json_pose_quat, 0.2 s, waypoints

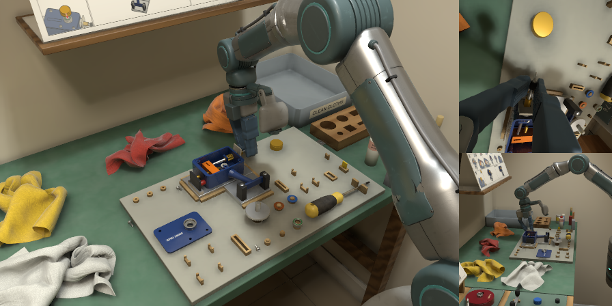R 619 -174 52, -23 2 -97, -97 11 23, 11. Base. Camera 13 436 695, 59 -53 -60, -66 -75 0
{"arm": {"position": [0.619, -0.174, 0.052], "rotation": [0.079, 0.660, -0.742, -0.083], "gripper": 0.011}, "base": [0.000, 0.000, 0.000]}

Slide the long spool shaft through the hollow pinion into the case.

{"arm": {"position": [0.619, -0.173, 0.053], "rotation": [0.077, 0.660, -0.743, -0.081], "gripper": 0.026}}
